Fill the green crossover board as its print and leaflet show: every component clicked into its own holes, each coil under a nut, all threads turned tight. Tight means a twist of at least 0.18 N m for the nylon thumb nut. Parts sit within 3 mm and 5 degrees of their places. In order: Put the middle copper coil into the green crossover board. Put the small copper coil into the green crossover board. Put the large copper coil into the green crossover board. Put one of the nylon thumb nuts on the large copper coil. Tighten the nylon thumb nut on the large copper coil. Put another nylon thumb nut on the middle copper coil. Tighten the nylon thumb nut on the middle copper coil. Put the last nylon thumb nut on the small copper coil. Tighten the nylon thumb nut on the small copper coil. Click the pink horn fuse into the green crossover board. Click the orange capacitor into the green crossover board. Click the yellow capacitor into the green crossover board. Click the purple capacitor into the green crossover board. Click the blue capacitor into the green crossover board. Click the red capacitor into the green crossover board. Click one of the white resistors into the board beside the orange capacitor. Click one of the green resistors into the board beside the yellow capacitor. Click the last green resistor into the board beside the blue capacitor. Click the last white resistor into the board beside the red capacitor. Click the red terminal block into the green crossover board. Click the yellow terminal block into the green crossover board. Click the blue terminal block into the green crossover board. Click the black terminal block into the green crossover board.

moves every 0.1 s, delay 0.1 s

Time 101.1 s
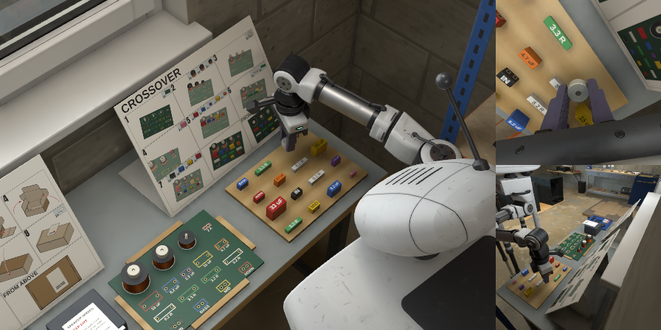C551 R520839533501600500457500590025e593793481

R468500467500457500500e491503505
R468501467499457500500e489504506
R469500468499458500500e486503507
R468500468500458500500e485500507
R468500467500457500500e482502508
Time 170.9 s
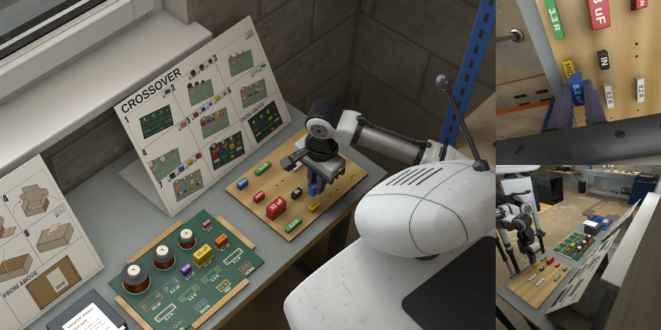C551 R534839499501600500430500571015e615794463

R455500470e473495525
R455500469e470492525
R454500469e465492526
R454500470e461493526
R455500470e456494525
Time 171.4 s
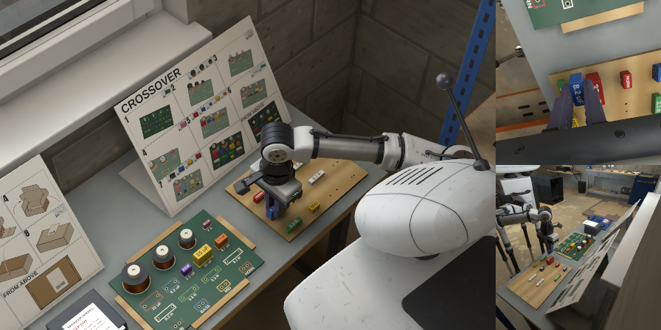C551 R511838483501600500430500571015e599790476

R455500469e453493523
R455500469e450492520
R455500469e448492517
R455500470e446493514
R455500470e445495511
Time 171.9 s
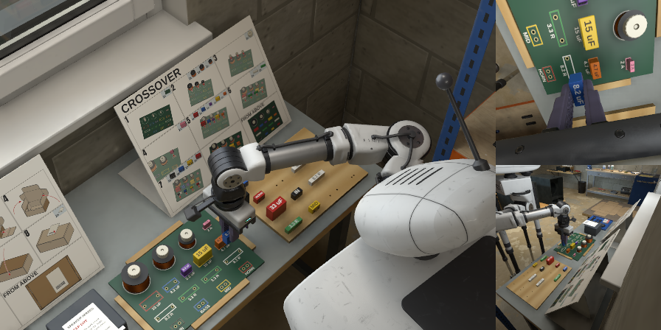C551 R487838467501600501430501571015e573786488

R454500470e443495507
R456501470e445495503
R462503474e453497500
R470505479e462500498
R479510486e473504498
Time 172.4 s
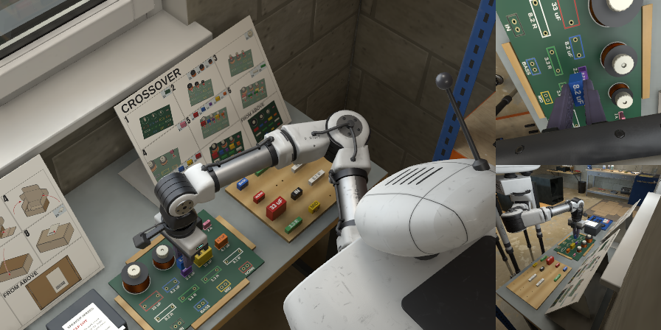C551 R464839452501600501430500571015e544783491

R486515491e483506499
R493518496
R498518499
R501514500
R500508500
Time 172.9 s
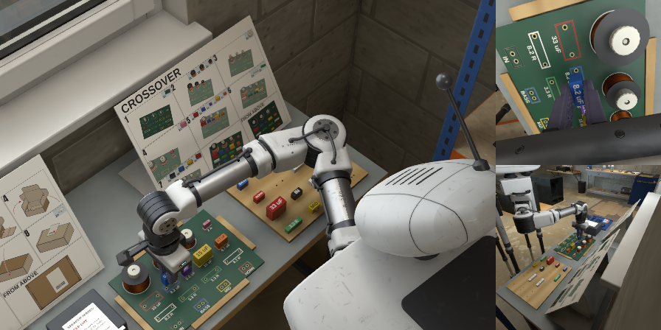C551 R457846447501600500430500571015e535786491

R500503500
hold
hold
R501502500
R501503500
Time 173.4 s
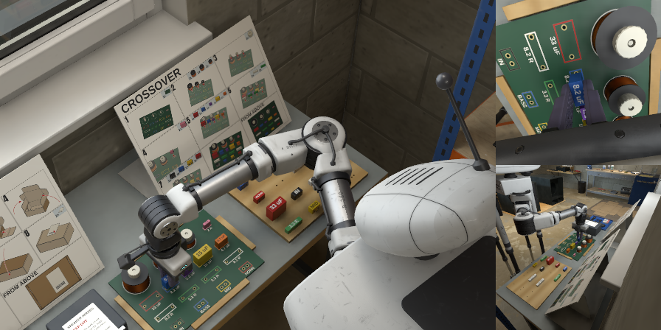C551 R457849447501600500430500571015e535788491

R500505500
R500506500
R500509500
R500511500
R500513500
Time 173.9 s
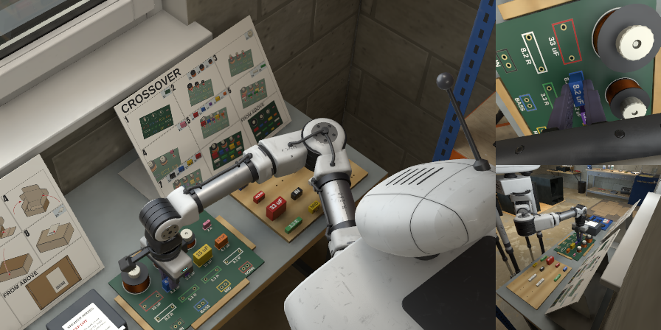C551 R457851447500600501430500571015e535789491

R500514500
R501512500
R501508500
R501503500e501499500
R500499500e501496500
R500498500
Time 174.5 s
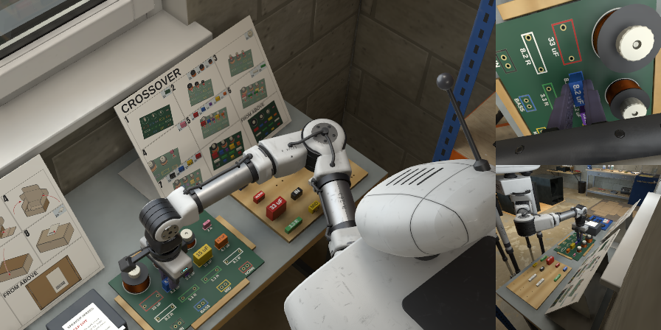C551 R457851447500600501430500571015e535789491

hold
hold
R501498500500500500510
R501498500500500500508
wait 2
R500494501500500500506
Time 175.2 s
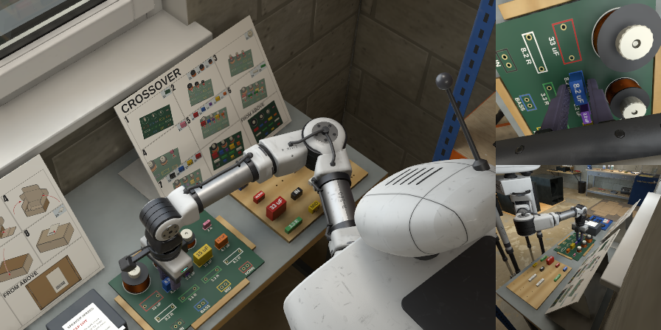C551 R457851447500600500430500571025e536788491

R501484501
R507475506
R516472513
R527477522e537489501
R535486528e547494500
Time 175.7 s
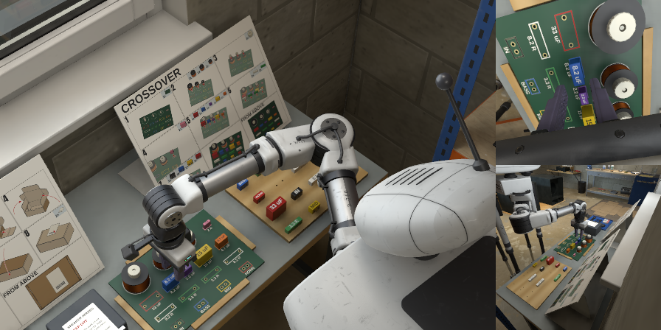C551 R461842450500600501430500571031e540785491

R540494532e552501498
R541499534e554507496
R542500535e553506492
R542500534e551507489
R542500534e549506486
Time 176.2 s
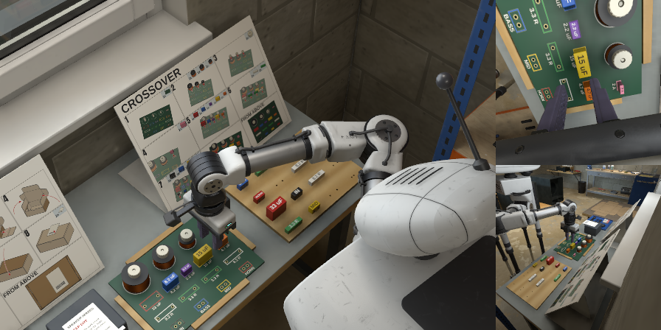C551 R481838467500600500430500571031e568785489

R542501534e545507484
R542501534e542507482
R541500534e539507481
R539501532e534505481
R533502527
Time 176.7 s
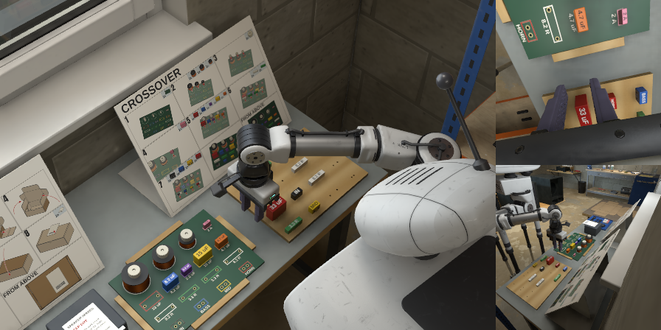C551 R501838483500600500430500571031e593789480

R525505520
R515508513
R507509506
R502507502
R501504500
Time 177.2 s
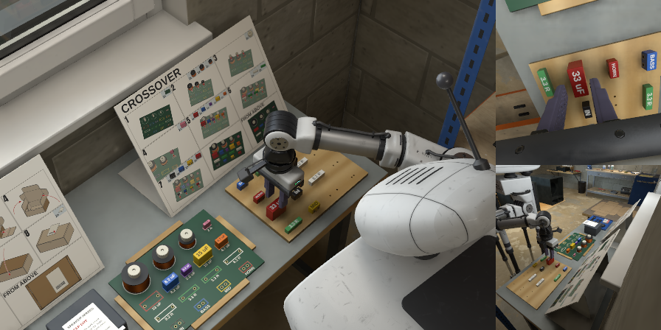C551 R515841494500600500430500571031e602793475

R500502500
hold
hold
hold
R500506499
R500513499
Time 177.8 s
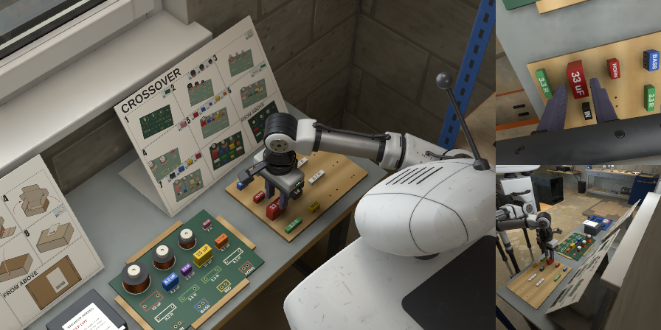C551 R515842494500600500430500571031e602793475

R500516500
R500513500
R500507500
R500502500
hold
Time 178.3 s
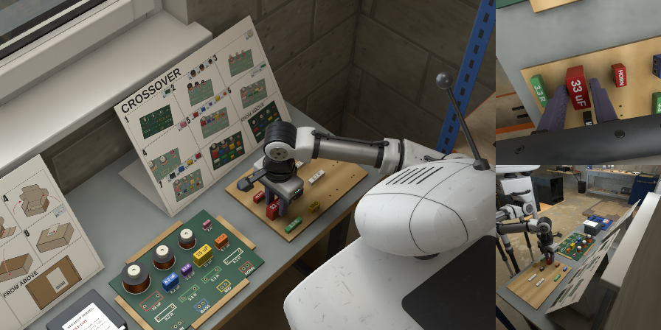C551 R515848494500600500430500571031e602797475

R500500500500500500469
hold
hold
hold
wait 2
R499494499e500493500
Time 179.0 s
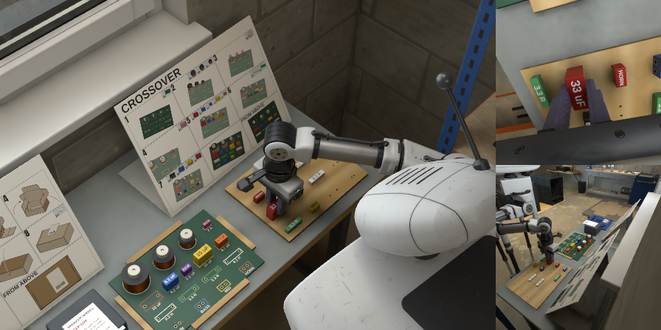C551 R515848494500600500430500571021e602797475

R497484498
R489477491
R477478481
R466484472e471486517
R460492466e462488520
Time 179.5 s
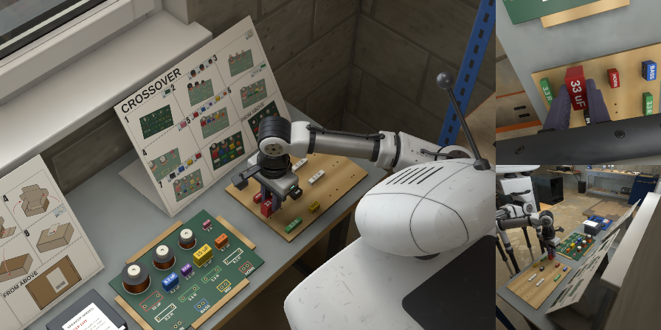C551 R510840490500600500430500571021e598792477

R457498463e458489520
R456500463
R456500463
R455499463e447493515
R456500463e444492511
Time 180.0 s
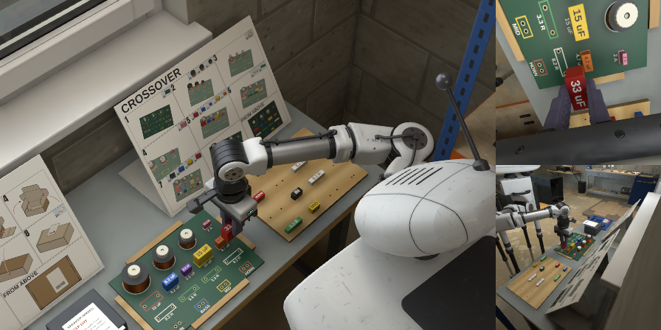C551 R488838471501600501430500571021e575787488

R456500463e443494508
R456500463e442494504
R456500463e442494500
R457501464e443495496
R459501465e446497493
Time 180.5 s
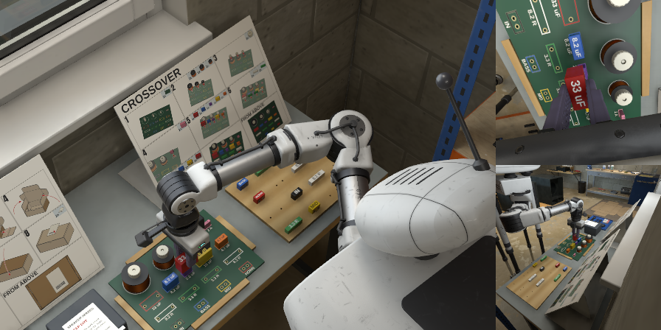C551 R466838453501600501430500571021e544783491

R466504470e454499491
R475507478e468502493
R485511488e482504496
R493516495499500500500
R498517498
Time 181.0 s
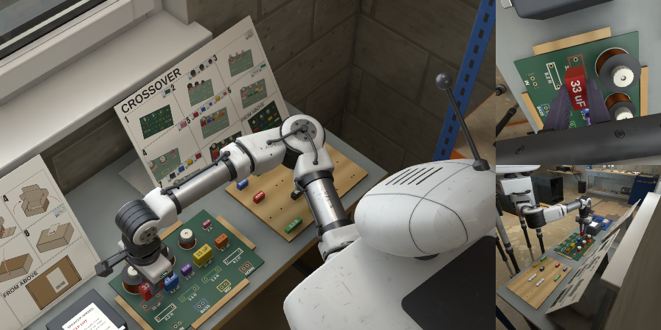C551 R449840438501600501430500571021e523783487

R499512500
R500506500
hold
hold
hold
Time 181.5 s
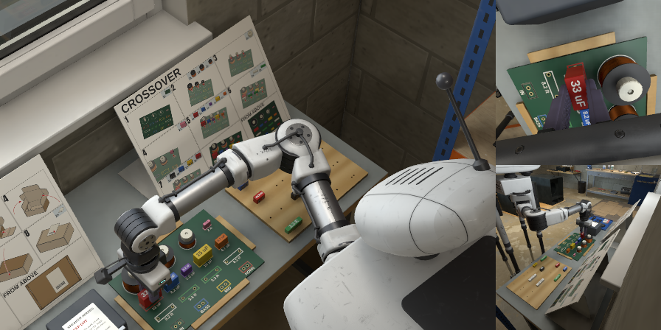C551 R447847438501600500430501571021e522786488

R500501500
R500502500500499500500
R500504500
R501506501
R501509501
R500511500
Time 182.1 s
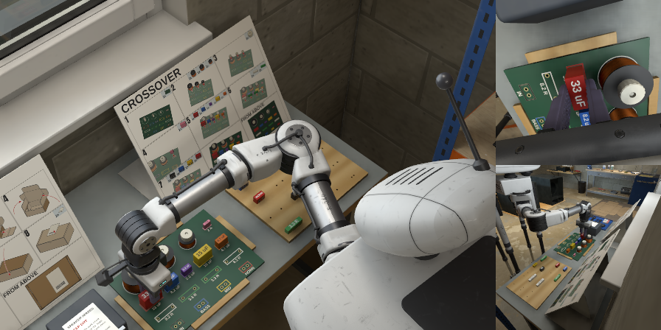C551 R448849438500600500429501570021e522787488

R500513500
R500514500
R500511500
R500507500
R500503500e501497500
R501499500e502495500
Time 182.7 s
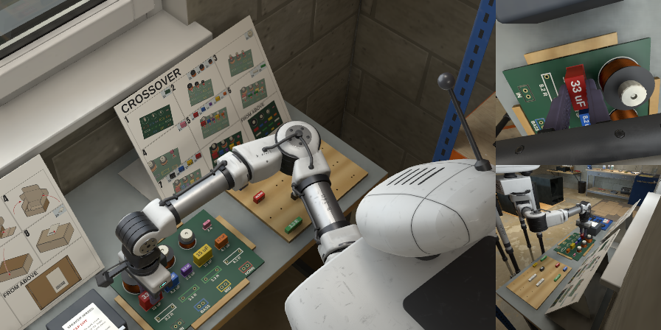C551 R448849438500600500429500570021e522788488

R500498500e501497500
R500497500e500499500
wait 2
R500498500500500500510
R500498500500500500508
hold
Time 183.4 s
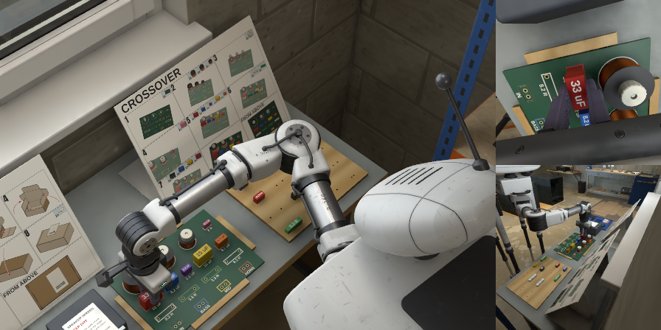C551 R448849438500600500429500570021e522786488

hold
hold
hold
R501499500
R501491500
R502483502500502500500
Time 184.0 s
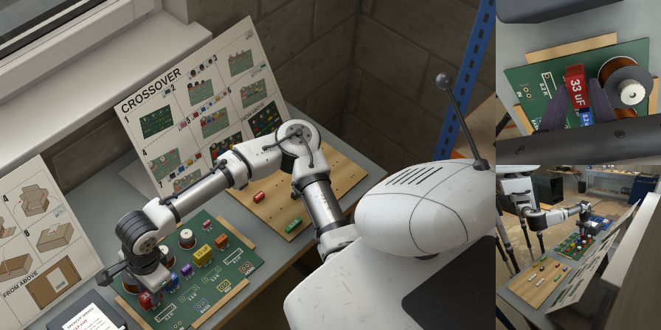C551 R448848438501600500429500570029e522786488

R510483510500510500500
R520488518500520500492
R531494528500531500500e542491507
R538497534500538500500e553489506
R542499537500541500500e557492503
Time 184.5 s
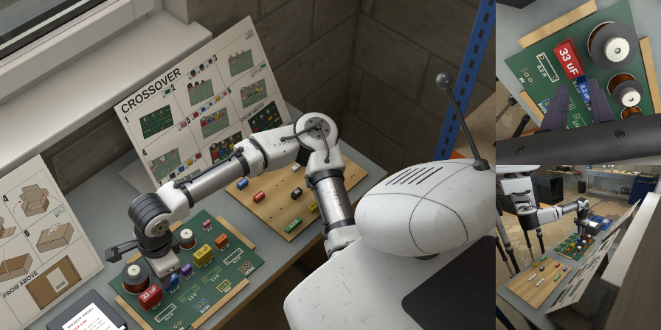C551 R456841445500600500451500587021e533782490

R542500537500541500500e557495500
R541500537500541499500e556496497
R542500537500541499500e555493492
R542500537500541500500e554494488
R542500537500541500500e552494485
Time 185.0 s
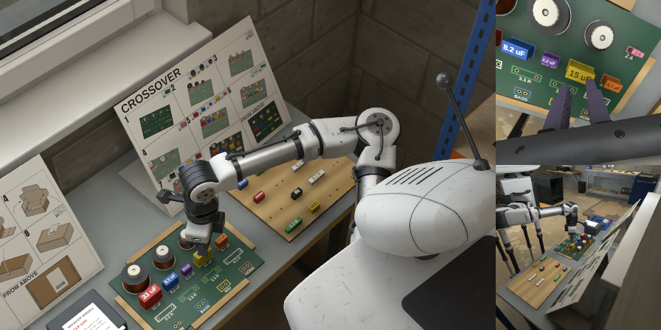C551 R475841462501600500517500599021e564779489

R542500538500541500500e548495483
R542500538500541500500e544495481
R542500537500541500500e540494479
R542500537500541500500e536494478
R542500537500541499500
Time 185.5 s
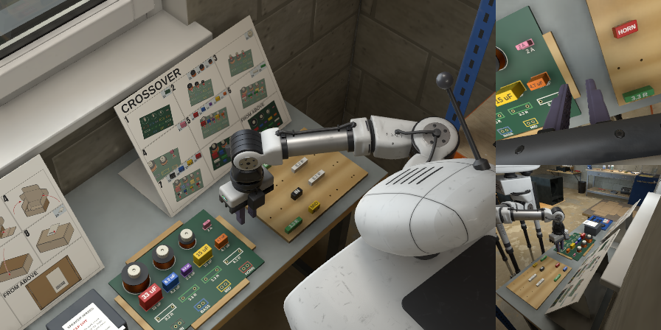C551 R500841484500600500585500553021e589776479

R542500537500541499500
R542500537501541500500e525495480
R542500537501541500500e522494481
R542500537500541500500e517496484
R540501536500540500500e514497486
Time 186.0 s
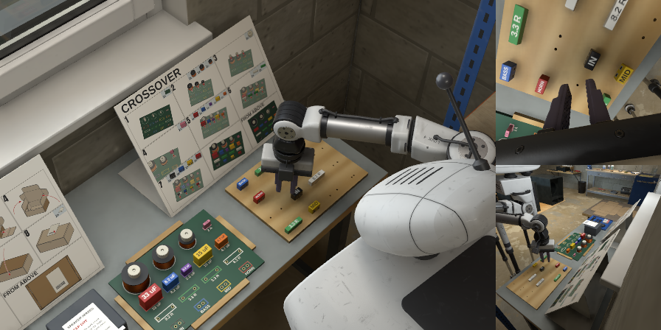C551 R522841503501600500598499479021e604774469

R535502531501535500500e510497489
R529504525501528500500e507499493
R518509516501517500500
R508514507500507500500
R501513501
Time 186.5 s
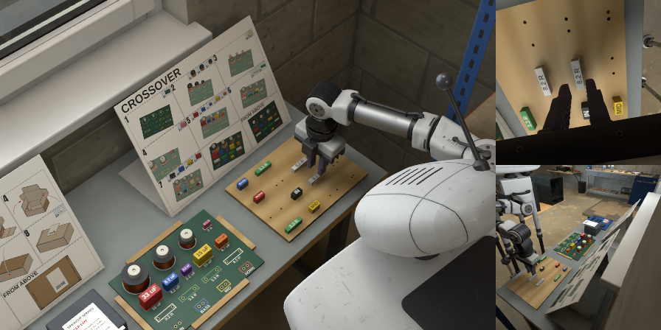C551 R538842517500600500572500431021e610774464

R500508500
R500504500
hold
hold
hold
